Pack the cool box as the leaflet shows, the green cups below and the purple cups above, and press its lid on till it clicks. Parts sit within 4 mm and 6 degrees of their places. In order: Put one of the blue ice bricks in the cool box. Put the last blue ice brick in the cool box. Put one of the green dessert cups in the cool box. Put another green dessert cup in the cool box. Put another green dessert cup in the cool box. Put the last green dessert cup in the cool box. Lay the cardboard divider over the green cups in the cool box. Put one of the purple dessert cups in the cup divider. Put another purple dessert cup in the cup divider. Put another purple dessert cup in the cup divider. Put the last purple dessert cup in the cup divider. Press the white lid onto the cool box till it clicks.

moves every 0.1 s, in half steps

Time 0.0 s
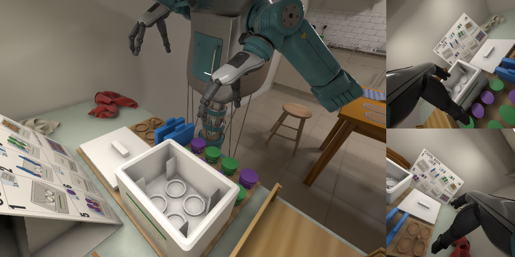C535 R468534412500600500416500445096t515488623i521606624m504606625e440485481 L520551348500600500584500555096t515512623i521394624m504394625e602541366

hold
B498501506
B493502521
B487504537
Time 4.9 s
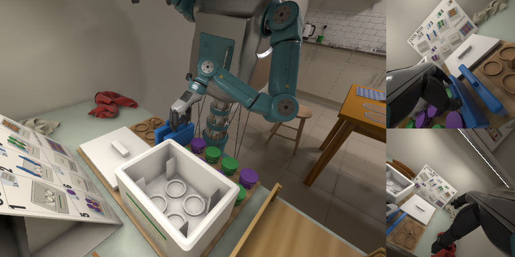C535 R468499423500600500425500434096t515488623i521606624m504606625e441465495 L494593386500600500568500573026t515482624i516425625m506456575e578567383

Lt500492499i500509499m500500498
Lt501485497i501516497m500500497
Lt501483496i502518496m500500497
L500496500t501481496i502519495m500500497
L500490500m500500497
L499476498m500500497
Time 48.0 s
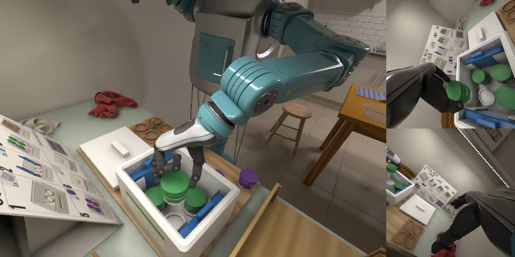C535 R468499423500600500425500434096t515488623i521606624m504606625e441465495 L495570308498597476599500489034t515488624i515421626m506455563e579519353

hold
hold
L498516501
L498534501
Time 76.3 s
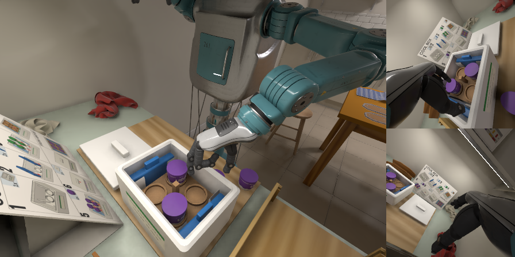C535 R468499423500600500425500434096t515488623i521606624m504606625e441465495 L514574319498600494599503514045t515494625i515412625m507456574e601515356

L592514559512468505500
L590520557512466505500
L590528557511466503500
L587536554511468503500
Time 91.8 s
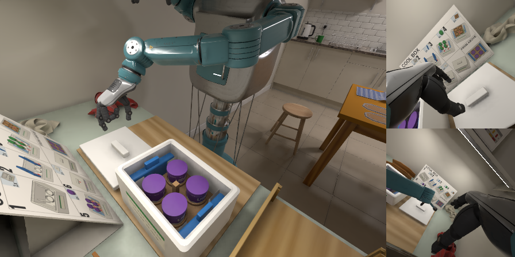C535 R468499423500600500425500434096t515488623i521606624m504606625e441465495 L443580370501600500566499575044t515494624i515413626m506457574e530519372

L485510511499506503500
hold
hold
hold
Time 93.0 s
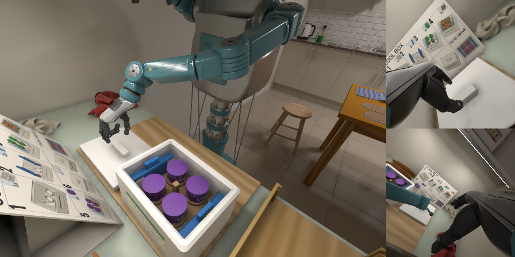C535 R468499423500600500425500434096t515488623i521606624m504606625e441465495 L441597371500600500568500573031t515485624i515421626m506457574e528527377

L500548500t500497500i500506500
L502548499t500496500i500506500
L500538500t500496500i500506500
L500528500t500496500i500507500
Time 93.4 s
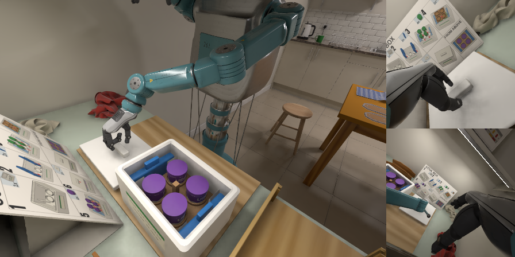C535 R468499423500600500425500434096t515488623i521606624m504606625e441465495 L441606371500600501568500573025t515481624i515427626m506457574e527532381

L500520500t500496500i500507500
L500516500t500496500i500507500
L500510500t500496500i500507500
Lt500495500i501507500
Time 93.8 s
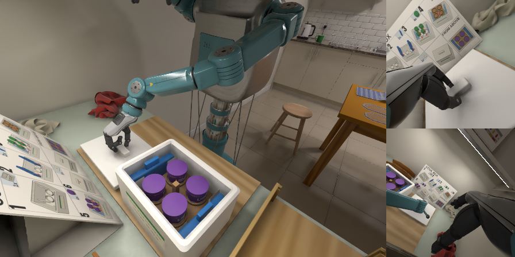C535 R468499423500600500425500434096t515488623i521606624m504606625e441465495 L441609371500600501568500573015t515476624i515436626m506457574e527534382

Lt500495500i501508500
Lt500495500i501507500
Lt500497499i500506498
L500498500t500491498i501510496m500500498
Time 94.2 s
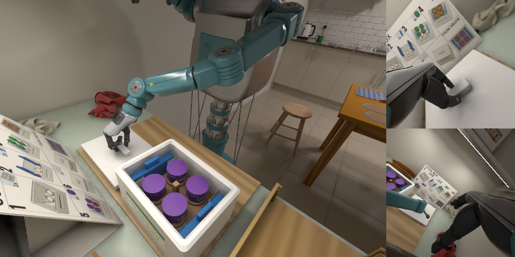C535 R468499423500600500425500434096t515488623i521606624m504606625e441465495 L441609371500600500568500573012t515475625i515440626m506456574e527534382

L500488500t501486496i502514494m500500497
L500470500t501485496i502513495m500500497
L500442500t501484496i502514495m500500497
L500418500m500500497e505452471
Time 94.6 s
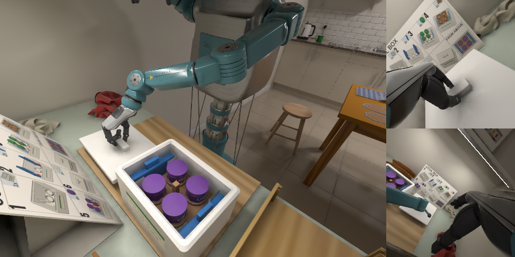C535 R468499423500600500425500434096t515488623i521606624m504606625e441465495 L441601371499600500568500573011t515474624i516441626m506456570e528531379

L499402498t501485497m500500497e507442468
L501394497e507440470
L508392493m500500497
L516392484499502498500
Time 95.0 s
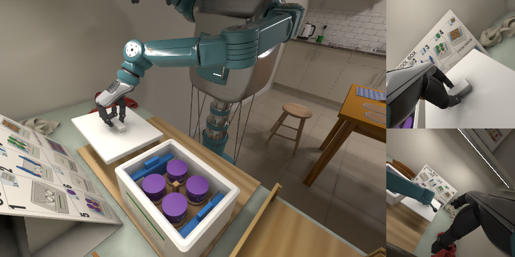C535 R468499423500600500425500434096t515488623i521606624m504606625e441465495 L442579370499600500568500573011t515474625i516441626m507456567e530519373

L531402471
L545414456t502485496m500500497
L559430441e563458453
L567446433e575466453
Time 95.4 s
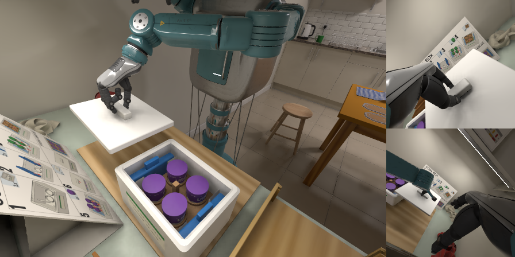C535 R468499423500600500425500434096t515488623i521606624m504606625e441465495 L453562360500600500569500573011t515474625i516441626m507456564e540510364

L574462428m500499498e580478455
L577474425e582488461
L576484423500502500500e584492467
L578488423e586494473
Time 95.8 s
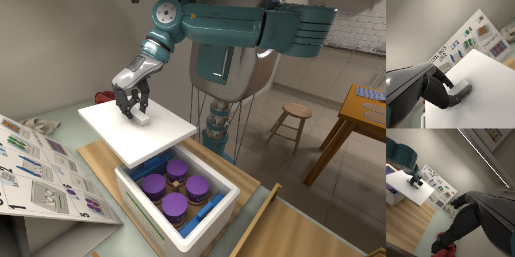C535 R468499423500600500425500434096t515488623i521606624m504606625e441465495 L469557345499600500569501572011t515474625i516441626m507455562e557506356

L578496423e579498479
L578502423e575500484
L578512423501502497500
L577520425
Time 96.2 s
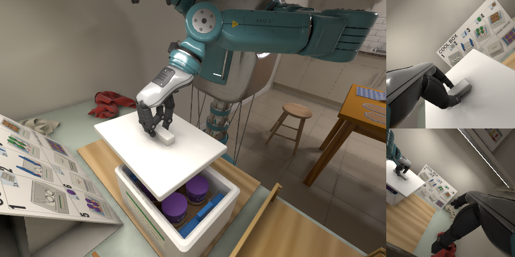C535 R468499423500600500425500434096t515488623i521606624m504606625e441465495 L483557331500600500570500571011t515474625i516441626m507455562e574507353

L565538435
L549550451
L529548472
L511536488
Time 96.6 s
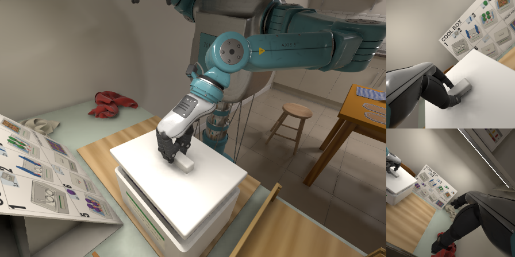C535 R468499423500600500425500434096t515488623i521606624m504606625e441465495 L494567321500600500570500571011t515474625i516441626m507455562e583510353

L501520497498500501500
hold
hold
hold
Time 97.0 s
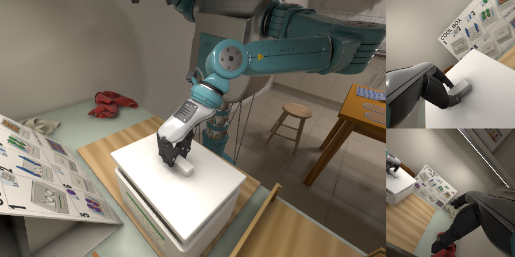C535 R468499423500600500425500434096t515488623i521606624m504606625e441465495 L495569320500600500570500571011t515474625i516441626m507455562e583511353

L499510498502500499500
L499520496503500497500
L499526496
L499524498
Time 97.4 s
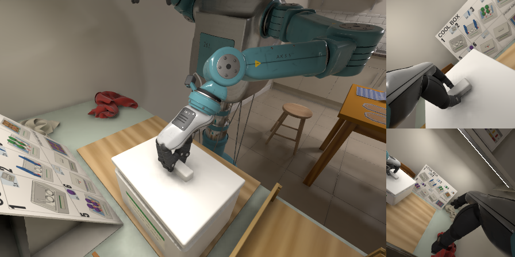C535 R468499423500600500425500434096t515488623i521606624m504606625e441465495 L494573320501600501570498571011t515474625i516441626m507455562e582513353

L499522498500498500500
L500516500
L500514500
L500514500
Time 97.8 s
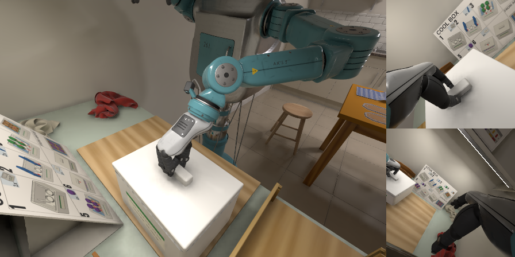C535 R468499423500600500425500434096t515488623i521606624m504606625e441465495 L494576320501600501570498572011t515474625i516441626m507455562e581514353

L500516500e498498501
L500522500
L500528500
L502532499i502513496
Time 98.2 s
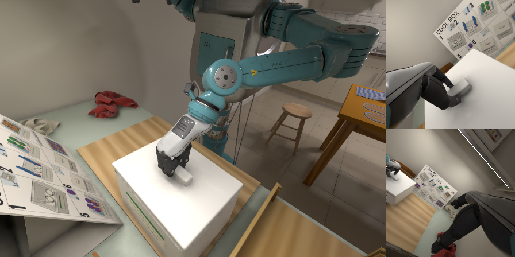C535 R468499423500600500425500434096t515488623i521606624m504606625e441465495 L494577320500600501570499572012t515475624i516442625m507455562e581514353

L502530499
Li502513496
L503520501
L503512501
L503506501
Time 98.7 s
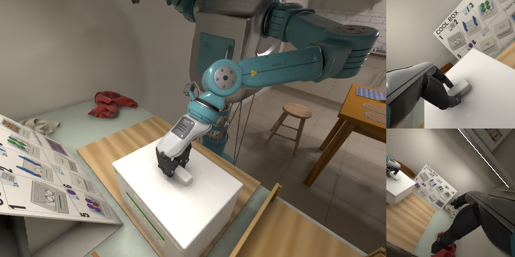C535 R468499423500600500425500434096t515488623i521606624m504606625e441465495 L494577320500600501570499572012t515475624i516442625m507455562e581514353

L503502501
L502502499
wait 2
L502500499
L502498499
L502496499
Lt500485497
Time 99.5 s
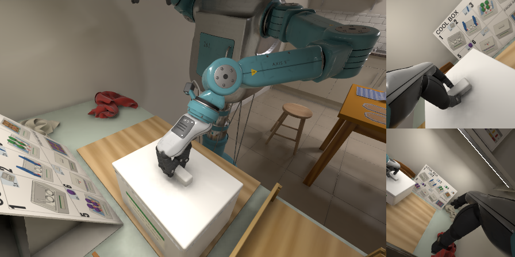C535 R468499423500600500425500434096t515488623i521606624m504606625e441465495 L494576320501600501570498572012t515475625i516441626m507455562e581514353

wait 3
L500500500t500493499i501508498
L500502500t500500499i500501500
Lt500501500i500499500
L502502499t500501500i500498500
Lt500502500
L500498500t500502500i499497500
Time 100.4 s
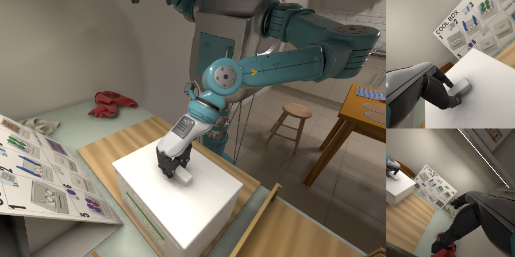C535 R468499423500600500425500434096t515488623i521606624m504606625e441465495 L494576320501600501570498572015t515477625i516439626m507455562e581514353

L501484502t500506500i499488499m500501504
L501464504t500510499i500484499
L509436510t500514499i500482499m500501508
L518418517t500509500i500489500
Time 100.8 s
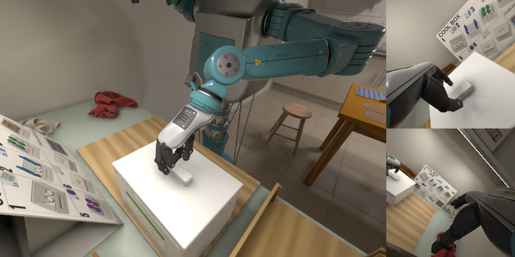C535 R468499423500600500425500434096t515488623i521606624m504606625e441465495 L495569321501600501570498572032t515487624i515423625m507456567e583511353

L533418531t500503500m499500506
L543432543t500498500m499500504
L543456541502500499500t500498500m500500503e544478505
L531476532
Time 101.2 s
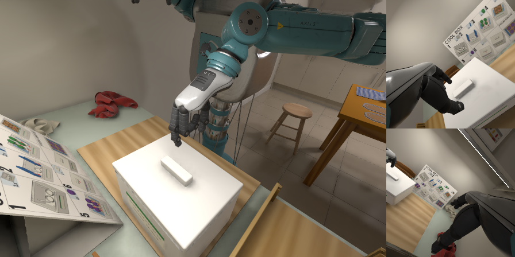C535 R468499423500600500425500434096t515488623i521606624m504606625e441465495 L503555328501600501570499572037t515489624i515418625m506457574e592506354

L516490518
hold
hold
hold
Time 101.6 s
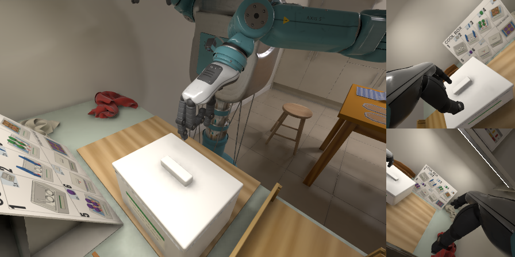C535 R468499423500600500425500434096t515488623i521606624m504606625e441465495 L505554330501600502570498572037t515489624i515418625m506456574e595505354

hold
hold
hold
hold
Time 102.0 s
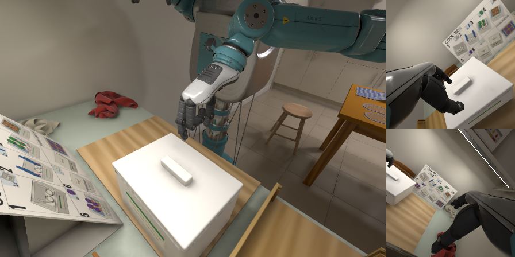C535 R468499423500600500425500434096t515488623i521606624m504606625e441465495 L505554330501600502570498572037t515489624i515418625m506456574e595505354

hold
hold
hold
hold
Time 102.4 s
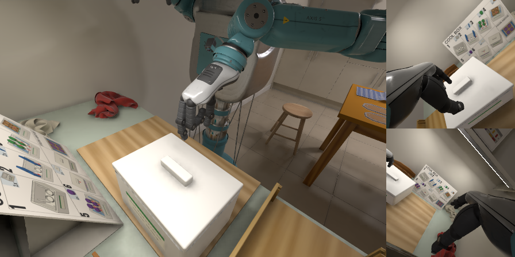C535 R468499423500600500425500434096t515488623i521606624m504606625e441465495 L505554330501600502570498572037t515489624i515418625m506456574e595505354

done
